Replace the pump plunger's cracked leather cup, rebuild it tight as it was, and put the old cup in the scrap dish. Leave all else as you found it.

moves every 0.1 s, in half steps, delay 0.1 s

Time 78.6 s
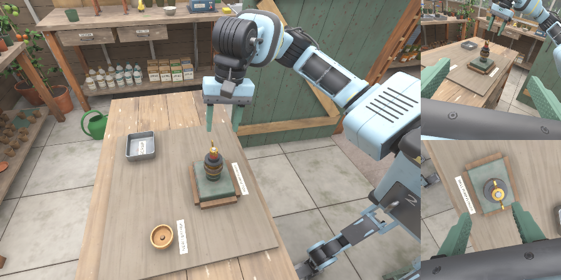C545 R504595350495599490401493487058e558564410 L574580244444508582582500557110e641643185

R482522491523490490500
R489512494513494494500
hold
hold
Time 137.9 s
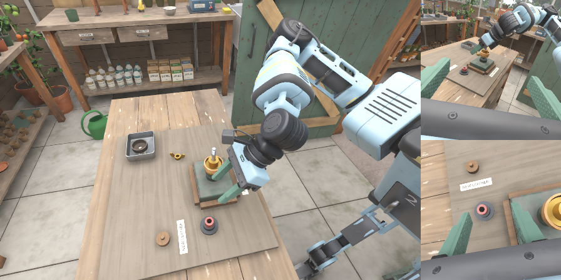C545 R501620316442580486476499597056e550557396 L574580244444508582582500557110e641643185

R486582476500482500500
R494568489500486500500
R497544496498492500500
R500522500498496500500
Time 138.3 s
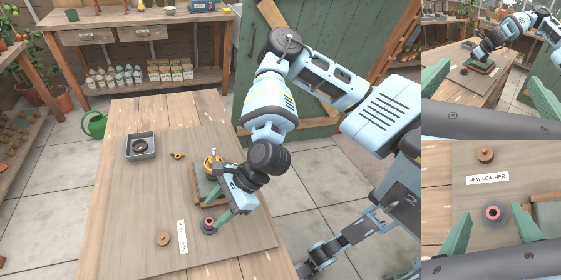C545 R499635311444580480465499594056e546562393 L574580244444508582582500557110e641643185

hold
hold
hold
R496512499
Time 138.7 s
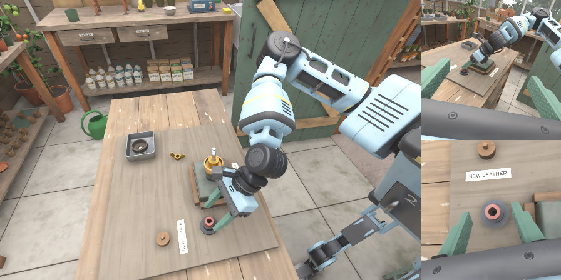C545 R499637311444580478464500593056e546563393 L574580244444508582582500557110e641643185

R489526498e491516493
R487536498e488520490
R487538496e488518488
R489530498e490514490
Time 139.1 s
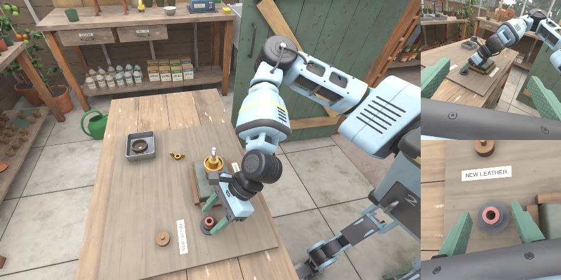C545 R496644311444580478464500593056e543567391 L574580244444508582582500557110e641643185

R494518499e495508493
Re497504496
R500502500
R500498500500500500500
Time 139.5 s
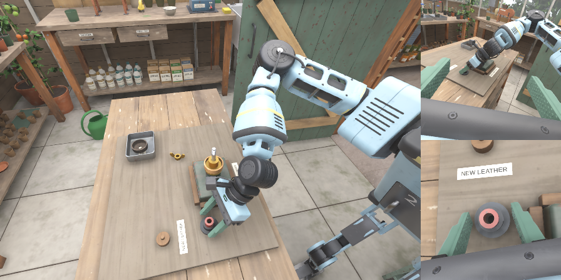C545 R495646310444580478464500593056e543568390 L574580244444508582582500557110e641642185

R500502500502500500460
R500500500500500500460
R500500500500500500460
R500500500500500500465
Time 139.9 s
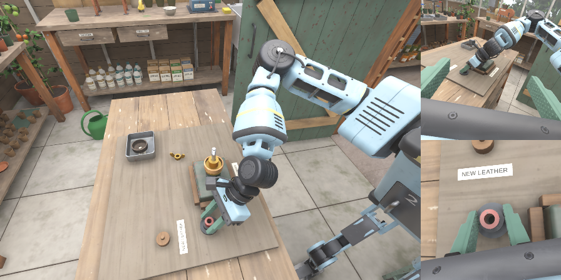C545 R495646310444580479464500593033e543568390 L574580244444508582582500557110e641643185

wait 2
R500496500
R500492500
R500480500
R500468500
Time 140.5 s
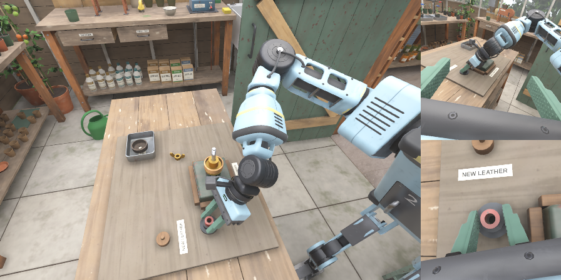C545 R495645311444580479464500593033e543567390 L574580244444508582582500557110e641643185

R500450500500502500500
R500432502500506500500
R500422502500508500500
R500422502500508500500
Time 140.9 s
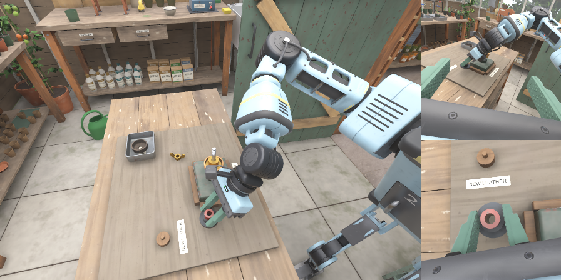C545 R495631311443580481467500595033e546561392 L574580244444508582582500557110e641643185

R500422502500508500500
R501422504500508500500
R499422508500508500500
R501424516500508500500e519482513
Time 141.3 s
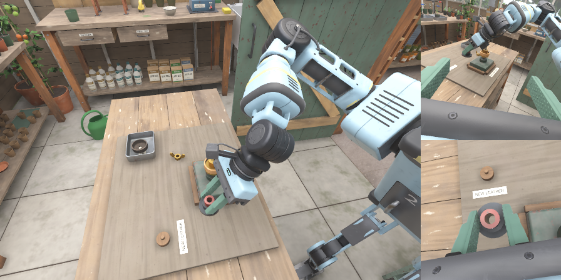C545 R495614312442580484473500596033e550554393 L574580244444508582582500557110e641643185

R504430532500510500500
R504438548500512500500
R505452566500512502500
R506470582500512500500
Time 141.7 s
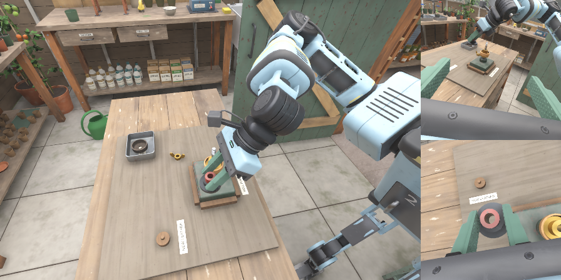C545 R496601322441580489481500598033e556553401 L574580244444508582582500557110e641643185

R508486590500512500500
R508496590500510500500
R508502582502510500500
R508504570502508500500
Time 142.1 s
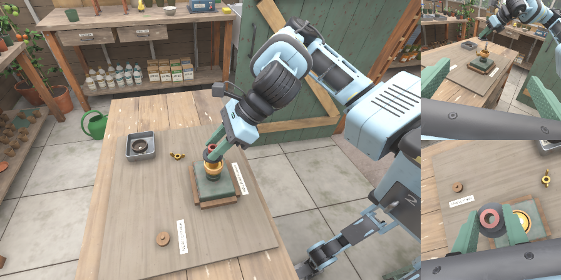C545 R498600341440580494489500599033e563562415 L574580244444508582582500557110e641643185

R506512544500506502500
R501516520
R501512504
hold
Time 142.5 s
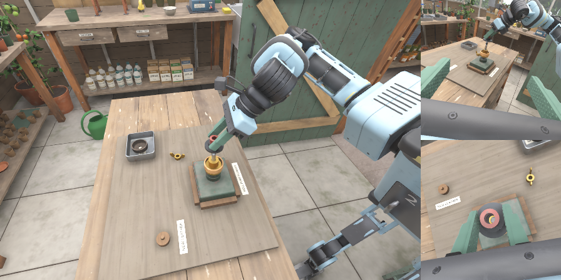C545 R499602347440580495492500600033e566567419 L574580244444508582582500557110e641643185

hold
hold
R498504502
R498508502
R500512502
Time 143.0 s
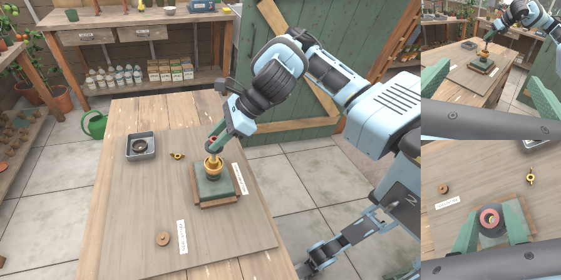C545 R498603347440580495492500600033e566568419 L574580244444508582582500557110e641643185

R500516500
R500526500
R500536500
R502542500
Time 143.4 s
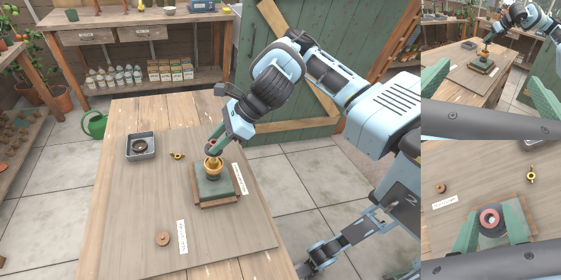C545 R498608347440580495492500600033e565570420 L574580244444508582582500557110e641643185

R502542500
R500532500
R500520500
hold
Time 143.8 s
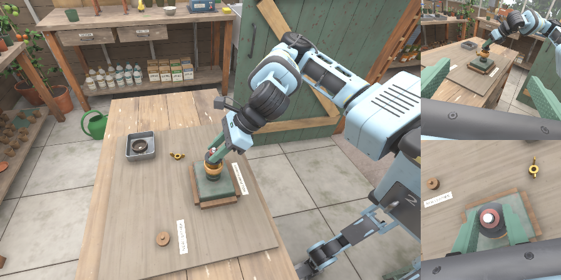C545 R498616347440580495492500600033e565572420 L574580244444508582582500557110e641643185

hold
hold
R500504500500500498517
hold
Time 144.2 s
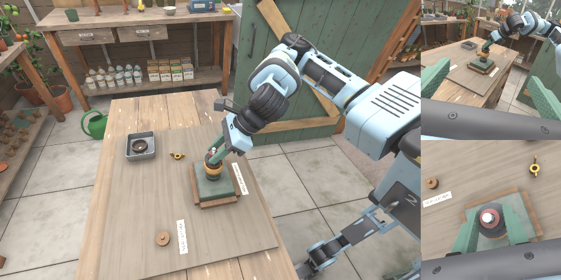C545 R499616347440580495492500600039e565572420 L574580244444508582582500557110e641643185

hold
hold
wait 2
R506492501
R513486502
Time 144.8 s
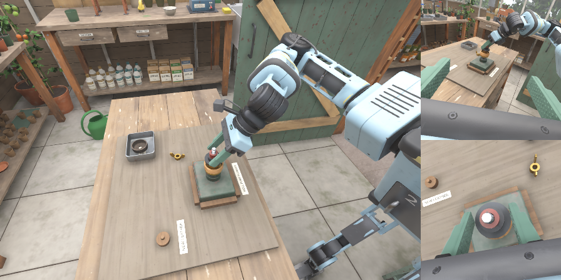C545 R499616347440580495492500600050e565572420 L574580244444508582582500557110e641643185

R523474502
R532466509
R534462533501502492500
R526470558501506482500
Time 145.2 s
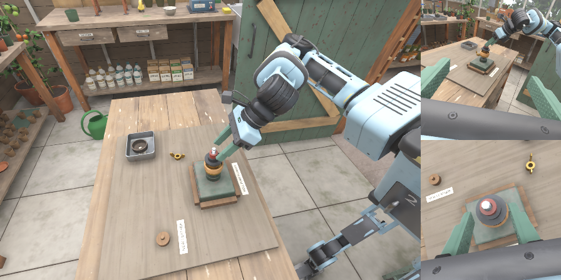C545 R505609351442581496493500600050e568575423 L574580244444508582582500557110e641643185

R499488573500508476500
R466506575499508474500
R437514556500506476500
R417516535500506480500e473458474
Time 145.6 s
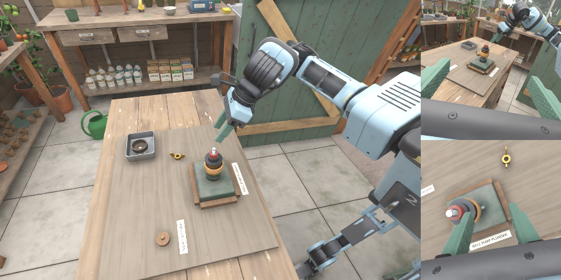C545 R499609365458590498498502600050e570578425 L574580244444508582582500557110e641643185

R409516524501504484500
R408520522500504486500
R410528522499506484500
R418540520500506480500
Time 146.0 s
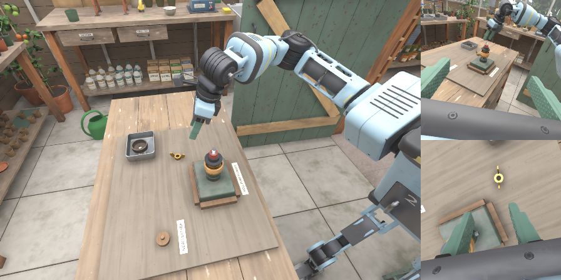C545 R480614370470595499502502600050e561567415 L574580244444508582582500557110e641643185

R432558518500508476500
R447576513499510474500
R471590509501510471500
R489590504499508474500e452538447
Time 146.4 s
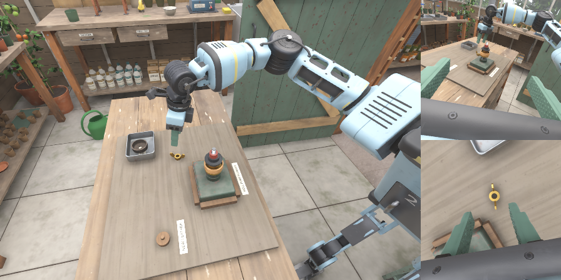C545 R469629373489599500509501600050e548567399 L574580244444508582582500557110e641643185

R498570502499506480500
R502546502500504486500
R502520500
hold
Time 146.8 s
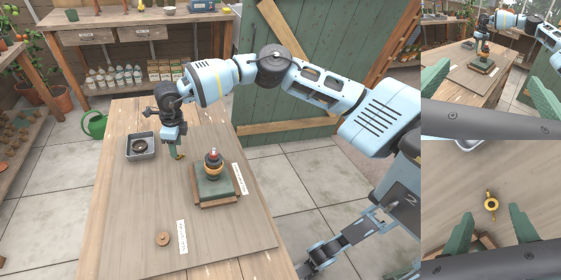C545 R469639374500600500512500599050e543572394 L574580244444508582582500557110e641643185

hold
R500500500
R500502500
R500512500
R500526500
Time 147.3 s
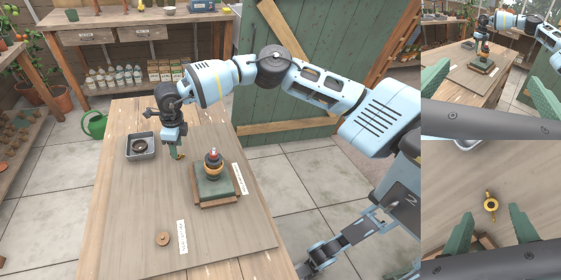C545 R469640374500600500512500599050e543573394 L574580244444508582582500557110e641643185

R500536500
R500540500
R500532500
R500520500
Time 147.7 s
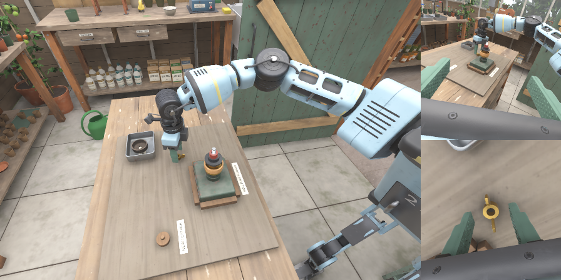C545 R469648374500600500511500599050e542575393 L574580244444508582582500557110e641643185

R500508500
hold
R500500502500500500460
R500500502500500500460
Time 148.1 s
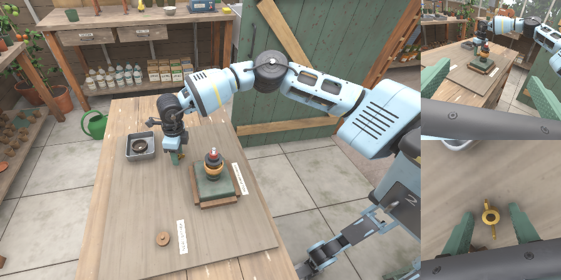C545 R469649374500600500511500599050e542576393 L574580244444508582582500557110e641643185

R500500500500500500460
R500500500500500500470
hold
R500500500
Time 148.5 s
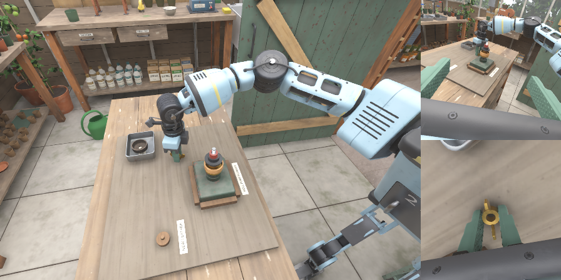C545 R469649374500600500511500599022e542576393 L574580244444508582582500557110e641643185

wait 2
R500484500
R500462498
R505432495
R509410492
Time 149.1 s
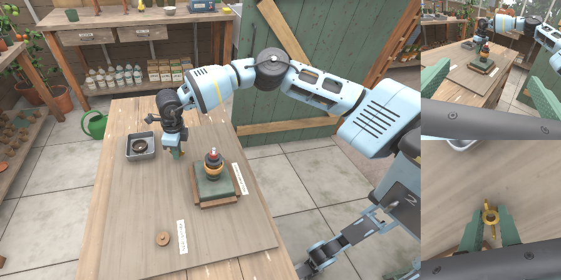C545 R470641373500600500512500599022e543572394 L574580244444508582582500557110e641643185

R511398492e511464506
R512398490
R516400487
R523400480
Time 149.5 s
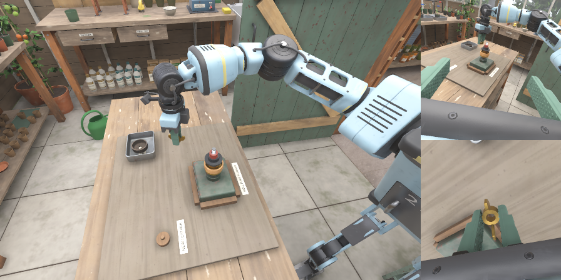C545 R472620371500600500512500599022e546564395 L574580244444508582582500557110e641643185

R537410467
R551424457
R566446446e526476522
R574466438e525484524
